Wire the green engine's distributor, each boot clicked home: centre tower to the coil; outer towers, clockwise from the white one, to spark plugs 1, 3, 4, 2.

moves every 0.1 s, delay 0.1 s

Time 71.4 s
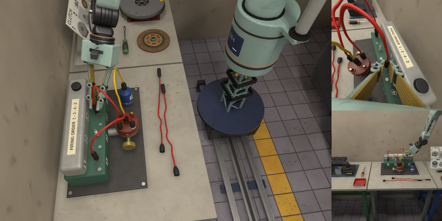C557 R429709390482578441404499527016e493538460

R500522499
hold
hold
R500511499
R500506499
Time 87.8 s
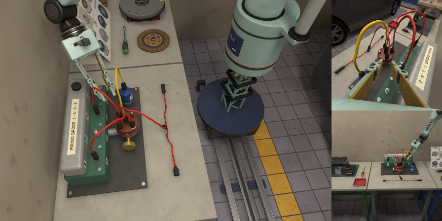C557 R438703401541572445420500440033e478554468

R494439503506498503500
R498438498509497504500
R500441495511496504500
R505450492512496503500
R513458487512495502500
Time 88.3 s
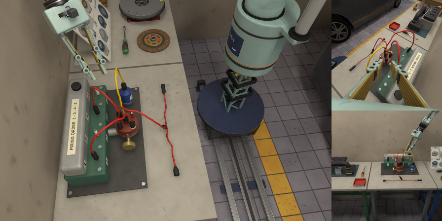C557 R436673402538581456422503438033e492535469

R523470483513495500500
R530480478515494499500
R540493473518493498500
R546502469522492498500
R548510468524492500500
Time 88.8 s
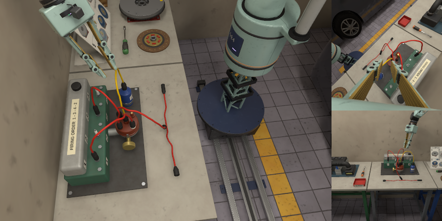C557 R450661392540590482428519434033e506526456

R548513469525493502500
R547513471525493505500
R545514472524493508500
R544515473523493510500
R543520474522493513500
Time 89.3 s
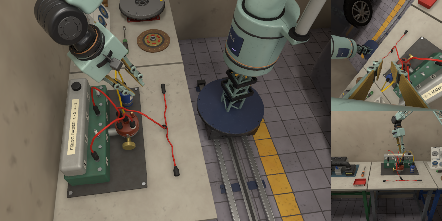C557 R472666379534592521432539438033e520530428

R541525475521493515500
R540533477520492516500
R537541479519491518500
R533549482518491519500
R530553485516491519500
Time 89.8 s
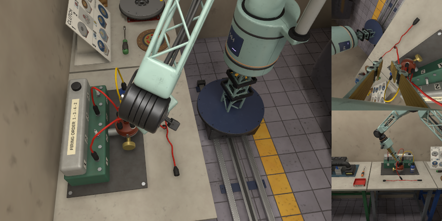C557 R494683366501581559428541445033e540541399

R525559489514490518500
R522561492513490517500
R517560497512491515500
R511559503510492513500
R504555511505495508500
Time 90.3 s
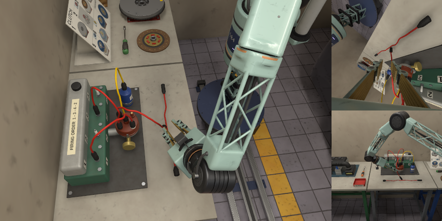C557 R505713362469559575425533443033e557569371

R499549516501497503500
R494536517
R494525514
R495513509
R497508506
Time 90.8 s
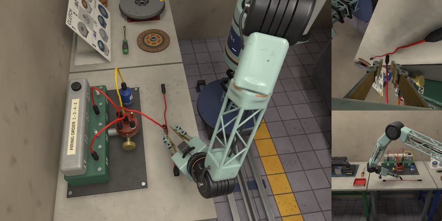C557 R504732368463554576425531441033e557586364

hold
R499501501
hold
hold
R497505507
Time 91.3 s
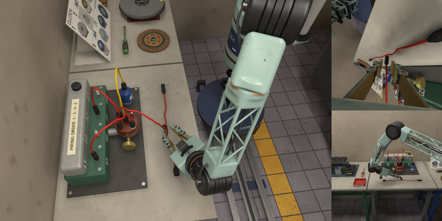C557 R503734370464556575426531441033e556586364

R494510513
R493512516
R494510513
R495508511
R495507510
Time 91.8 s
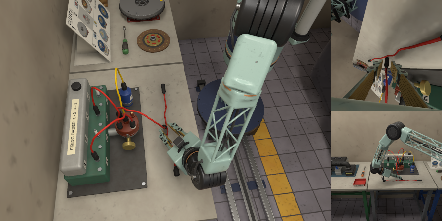C557 R500739376464555575426531441033e553588365

R496505508
R497504505
hold
R500501501
hold
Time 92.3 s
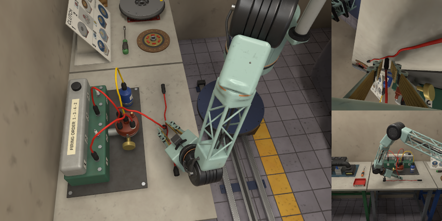C557 R499741379464556575426531441033e551589365

hold
R500499500500500500467
hold
R500500500
hold
hold
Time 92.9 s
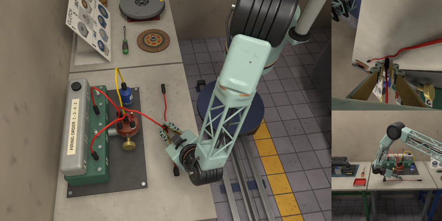C557 R499741379464556575426531441016e551589366

hold
hold
R500500500
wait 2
R498486507500500496500
R495472515500500490500
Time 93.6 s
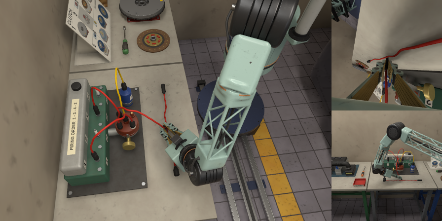C557 R499741379464556575426531441010e551589366

R492458522498501480500
R491453525497501471500
R491452525496500466500
R492455523495499465500
R492459521494497466500
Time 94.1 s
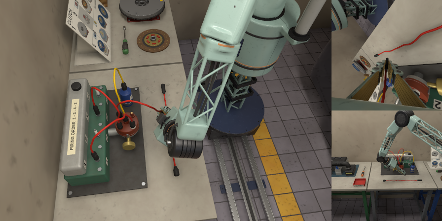C557 R496721389484568572443553437010e540564382

R492462520492496466500
R493464519489495467500
R492465518485494469500
R492467519481494470500
R490468519478493473500
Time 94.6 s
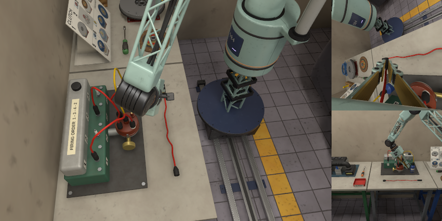C557 R492702399520578559485562423010e525545407

R488470519474492476500
R488471518471491480500
R487473519469491486500
R485474518468491491500
R483476519469490496500
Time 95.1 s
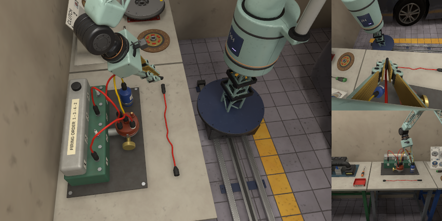C557 R487687409544586526517521404010e515529436

R479479519469490502500
R477483519470490506500
R474488519473490511500
R471494518476490514500
R470498516479489517500
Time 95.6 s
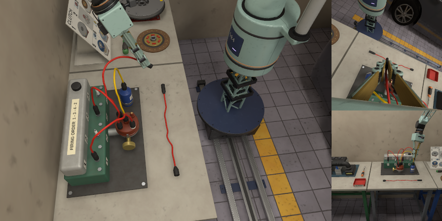C557 R477677417542590490534474409010e516515464

R468500514482488519500
R466503512485488521500
R464504509489487522500
R463506505491486523500
R462509498494485523500
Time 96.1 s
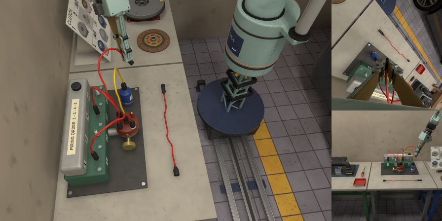C557 R459678425517591463564461434010e517509479

R460512492495483523500
R458516485497482522500
R456520480498481522500
R457525477499482520500
R463529478500487515500
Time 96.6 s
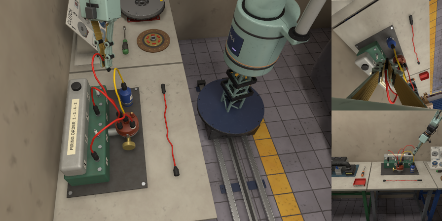C557 R440683422498590457589482458010e510515478

R473531482499494509500
R485528488499498505500
R494521494
R499510497
hold
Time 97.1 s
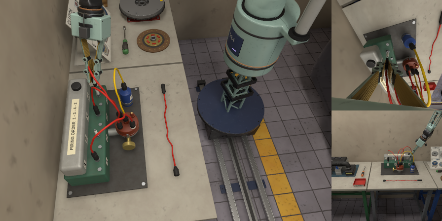C557 R426697414489589455596498474010e499526472

hold
hold
hold
R501504499499500501500
R501507500499500502500
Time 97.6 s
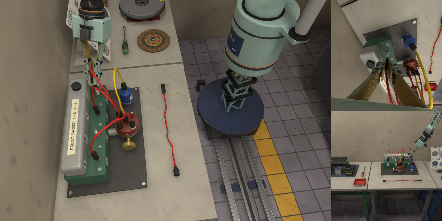C557 R426699413488589455596499473010e499527472

R500509500
R500508500
R500509500
R500510500
R500511500
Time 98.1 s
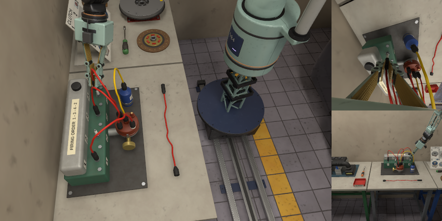C557 R426703413487588455596501473013e497529471

R500512500
R500512500
R500511500
R500512500
R500512500
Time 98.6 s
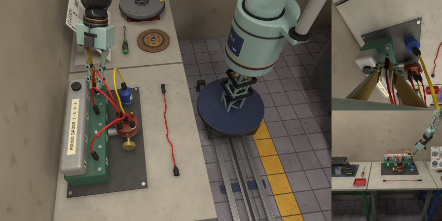C557 R426708413487588454596501474016e494532470

R500514500
R500518500
R500521499
R500519500
R501517500
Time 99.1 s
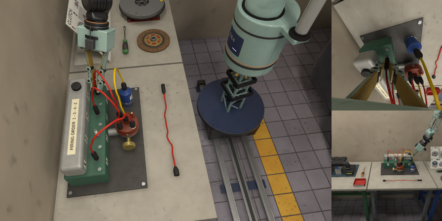C557 R426711413486587453596501474016e492534470

R501516500
R501512500
R501506500
R501502500
R501499500
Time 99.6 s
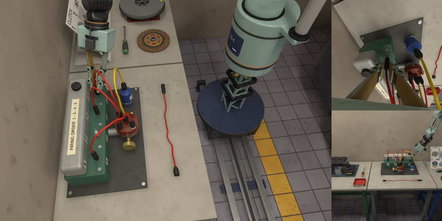C557 R426711413487587453596501473016e492534470

hold
hold
R500499500500500500514
hold
hold
hold
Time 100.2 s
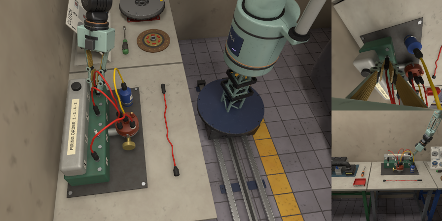C557 R426711413487588454596501473023e493534470

hold
hold
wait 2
R505497514
R510493528500501499500
R516487539499507497500
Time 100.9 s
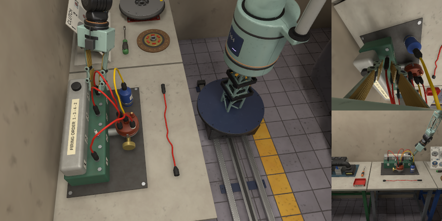C557 R426711415487588454596501473030e493533471

R521484539497513493500
R528481532496517490500
R532478525495520488500
R537476515495522486500
R541475506495523485500
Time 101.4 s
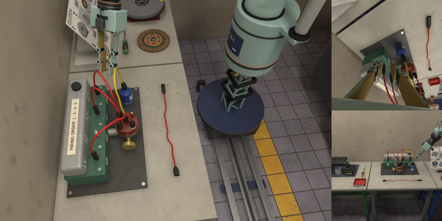C557 R438702432485587452587488452030e500522484

R542479496495522484500
R541484487495521484500
R541491478494522482500
R543496469494523480500
R542503462494525478500
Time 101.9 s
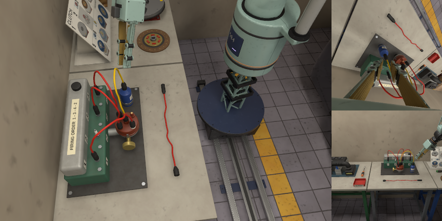C557 R458692430487585449554463424030e514511483

R540508457494527476500
R538512454494529475500
R534515453494529475500
R533517452493528474500
R530520451493528474500
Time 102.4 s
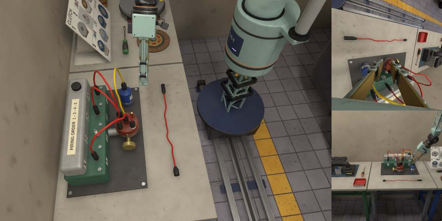C557 R479696408495584446494446416030e517512468

R526522451493528473500
R525523451493528473500
R523526450493527473500
R523528448493526473500
R522530447494525474500
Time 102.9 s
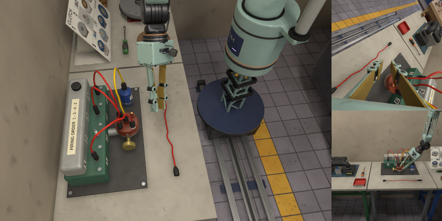C557 R491706386503580440437455437031e511525448

R521531447495524475500
R520533446496521477500
R518534445496518480500
R516532449497513485500
R515529454498508491500
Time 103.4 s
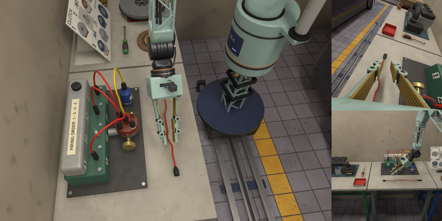C557 R503723356511572432403492476030e508545424

R511522464498504496500
R508516475
R504509486
R502505492
R500503496
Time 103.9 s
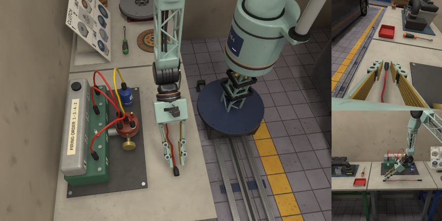C557 R509734340512570430401500483030e510557410

hold
hold
hold
R499508497
R499516495
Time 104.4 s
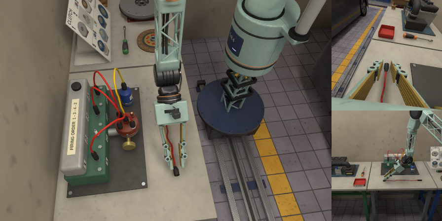C557 R509735339512570429401500483030e510558409

R500519493
R501515494
R501511496
R500509497
hold
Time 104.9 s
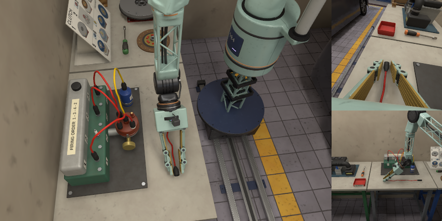C557 R509743336512570429401500483030e508566405

hold
hold
R500500500500501500470
hold
hold
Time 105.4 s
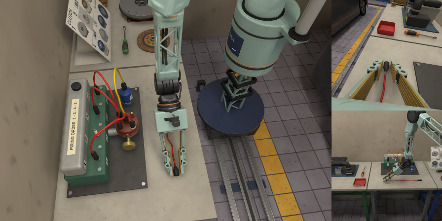C557 R509743336511570429401500484030e508567405

hold
hold
hold
hold
hold
R495491512503497502500
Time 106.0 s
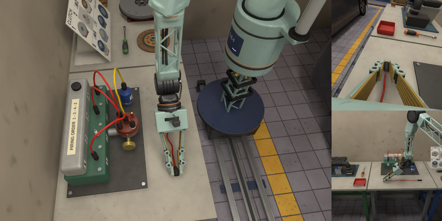C557 R509743336511570429401500484021e509567405

R490481524506494506500
R487473533512487512500
R485473534518482517500
R484475533523478522500
R484476531525477525500
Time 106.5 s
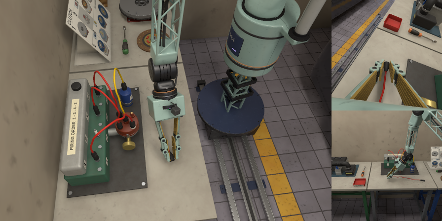C557 R504734347510580440406488468021e512551413

R484479527525477527500
R484479525525478527500
R484480524523479527500
R483482521522480527500
R483484522522479527500
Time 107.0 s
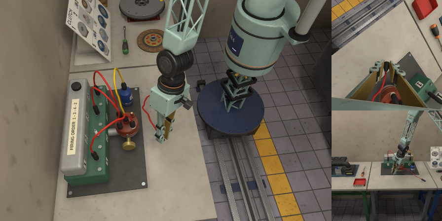C557 R496723363486596478441474424021e532531415

R483483524522479528500
R477479521521479530500
R475480525522479530500
R470480524521480529500
R466481525519483527500
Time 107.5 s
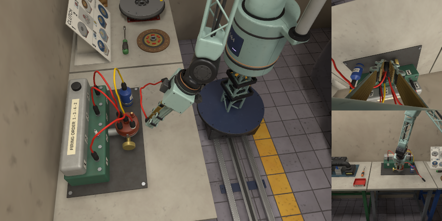C557 R484713375447585496486487402021e547528408

R466485523513489520500
R470492520
R479501515
R488509509
R495510504
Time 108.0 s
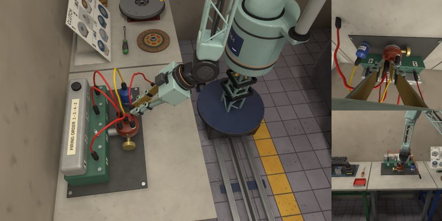C557 R470709385430572499500500400021e543532405

R498506501
hold
hold
hold
hold
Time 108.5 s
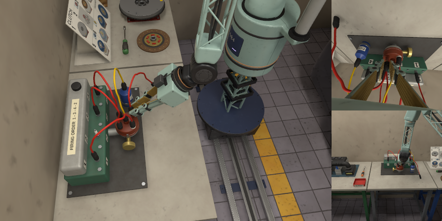C557 R469711385430571500500500400021e541535404

R500504501501500500500
R499508501
R499509500501500501500
R500508500
R501507500
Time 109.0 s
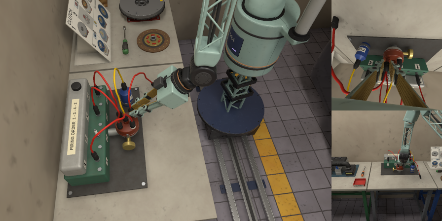C557 R469714385430571500500501400021e540537403

R500508500
R499508500
R500509500
R500512500
R500514500
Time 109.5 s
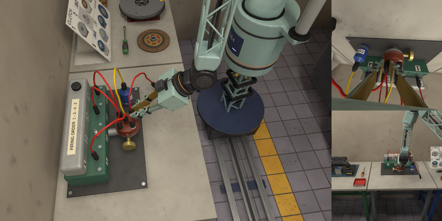C557 R469717385428570500500501400021e539541400

R500517500
R500516501
R500516501
R500515501
R500510500
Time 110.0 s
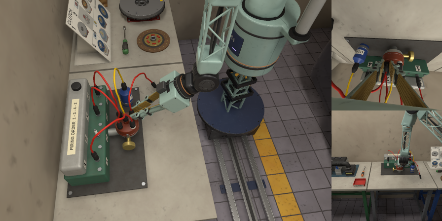C557 R469718385426567500500501400021e539544397

R500504500
R500500501
R500498501
R500497500
hold
